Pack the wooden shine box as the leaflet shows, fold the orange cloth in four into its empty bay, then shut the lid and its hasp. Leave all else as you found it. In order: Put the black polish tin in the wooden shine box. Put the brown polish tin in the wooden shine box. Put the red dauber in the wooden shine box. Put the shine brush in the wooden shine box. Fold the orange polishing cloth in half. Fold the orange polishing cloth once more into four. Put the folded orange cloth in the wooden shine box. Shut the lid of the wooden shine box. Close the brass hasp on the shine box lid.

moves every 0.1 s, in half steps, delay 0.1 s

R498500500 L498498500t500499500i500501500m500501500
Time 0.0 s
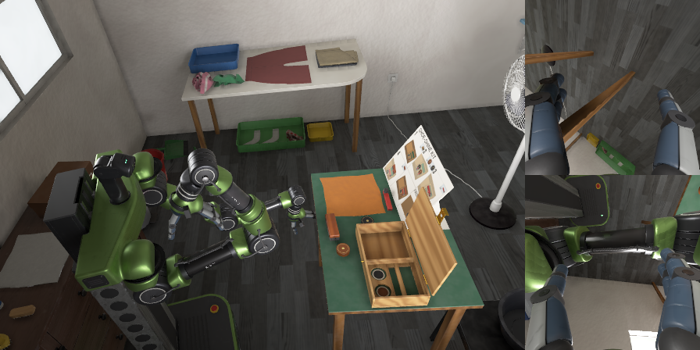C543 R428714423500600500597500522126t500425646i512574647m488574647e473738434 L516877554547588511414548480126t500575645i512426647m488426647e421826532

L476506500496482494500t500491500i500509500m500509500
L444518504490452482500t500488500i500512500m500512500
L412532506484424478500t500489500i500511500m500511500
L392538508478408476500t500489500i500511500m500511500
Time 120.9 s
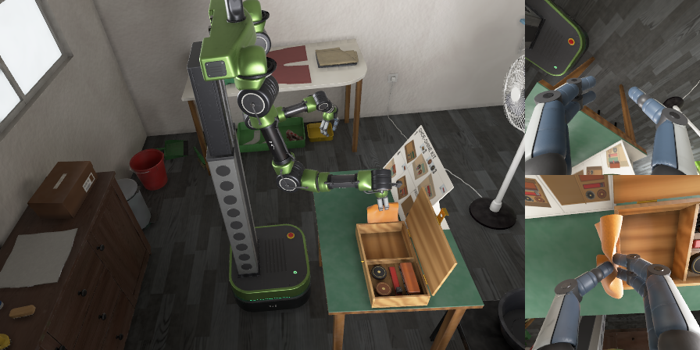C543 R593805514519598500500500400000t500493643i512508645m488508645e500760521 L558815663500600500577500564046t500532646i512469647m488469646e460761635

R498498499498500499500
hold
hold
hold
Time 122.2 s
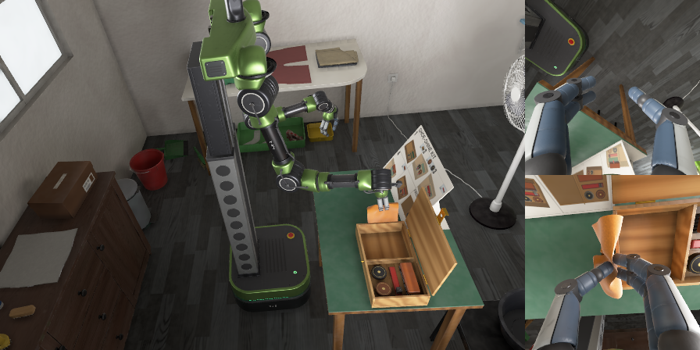C543 R593805514519598499500499400000t500493643i512508645m488508645e500760521 L558815663500600500577500564046t500532646i512469647m488469646e460761635

hold
R497514478500500506500
R495528454500500513500
R494540432498500516500
R494544428498500518500
R495546430493500521500
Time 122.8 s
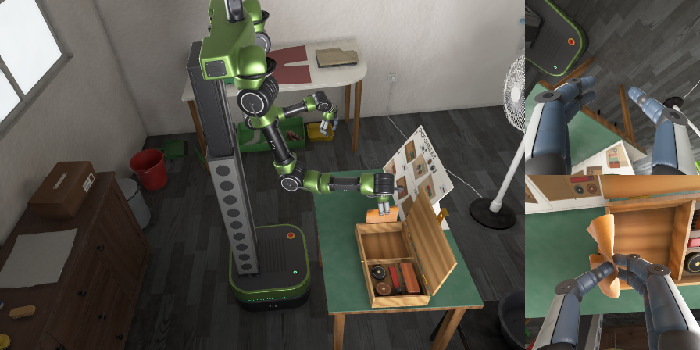C543 R592808508514599499500499400000t500493643i512508645m488508645e503759519 L558815663500600500577500564046t500532646i512469647m488469646e460761635

R497546437488502521500
R497544442483502517500
R499542444483500513500i500496499
R499540442483500507500
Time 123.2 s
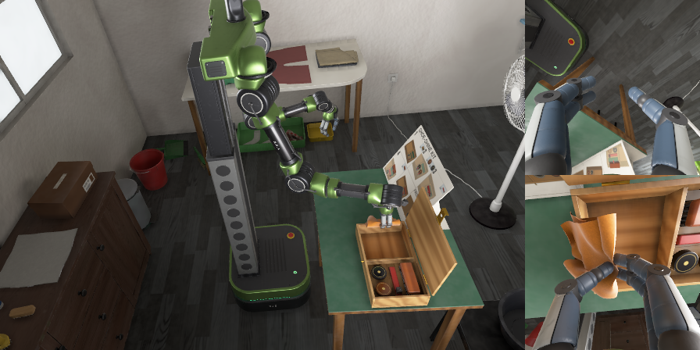C543 R592816498503600495500495400000t500493643i512508645m488508645e510756515 L558815663500600500577500564046t500532646i512469647m488469646e460761635

R499540442484500503500
R499544444483500500500
R498548451484500498500
R496552456485500499500
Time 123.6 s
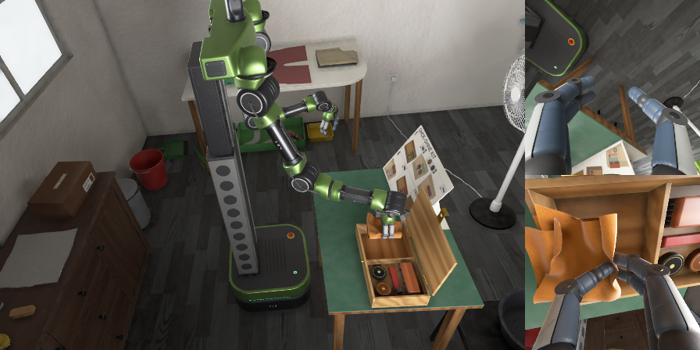C543 R592823488500599486500486401000t500493643i512508645m488508645e513754513 L558815663500600500577500564046t500532646i512469647m488469646e460761635

R498550463487500500500
R498548470489500500500
R498546476492500499500
R498546482494500500500
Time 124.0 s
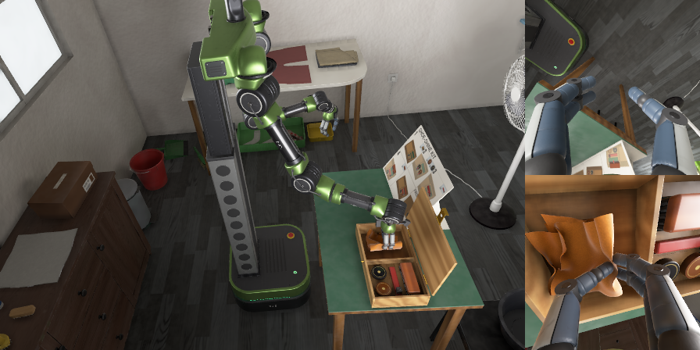C543 R592831482500598479500479402000t500493643i512508645m488508645e515753511 L558815663500600500577500564046t500532646i512469647m488469646e460761635

R497542484494500498500
R498528489t500500499i500500499m500499499
Rt500491502i500508501m500508501
R498504499t500485503i500513501m500513501
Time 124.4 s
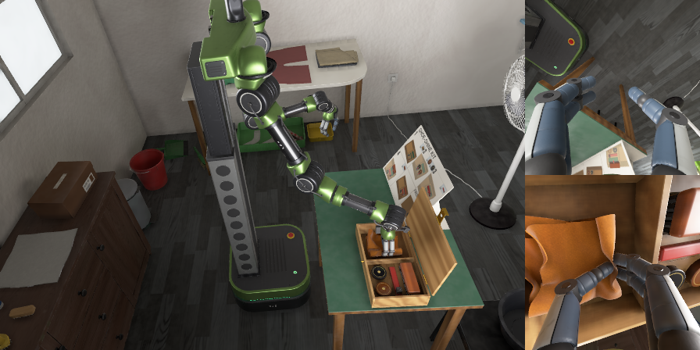C543 R592838479500597476500476403000t500493643i512508645m488508645e517752510 L558815663500600500577500564046t500532646i512469647m488469646e460761635

Rt500485503i500513502m500514502
Rm500509501
Rt500496500m500504500
Rt500499500
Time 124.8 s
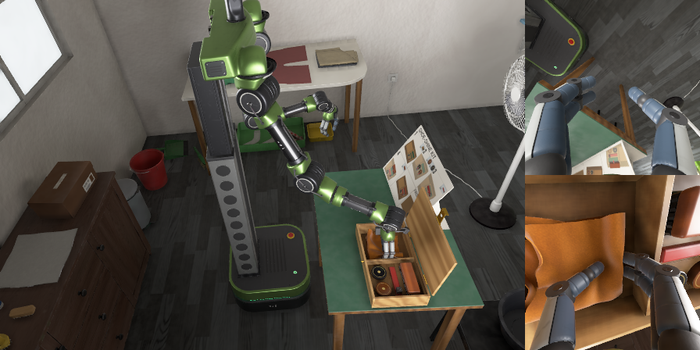C543 R592839478501597475500475403026t500478646i512521647m488521647e517752509 L558815663500600500577500564046t500532646i512469647m488469646e460761635

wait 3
R497496501
hold
hold
R497494501t500496500i500504500m500504500
R499482502t500494500i500506500m500506500
R499468504
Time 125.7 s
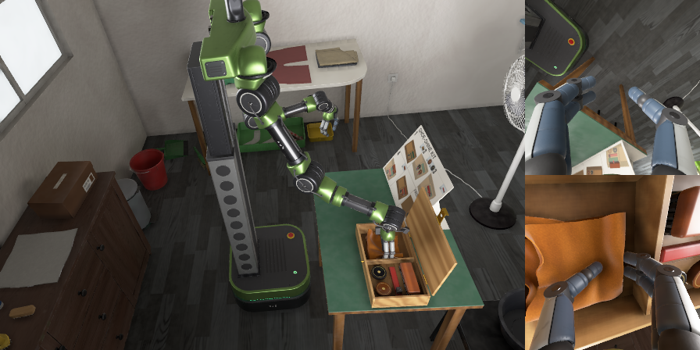C543 R592838479501597475500475403029t500476645i512522647m488522646e517752510 L558815663500600500577500564046t500532646i512469647m488469646e460761635

R498456506m500505500
R498448506505500498500i500503500
R497430508515498493500i500501500m500501500
R495414507527498484500
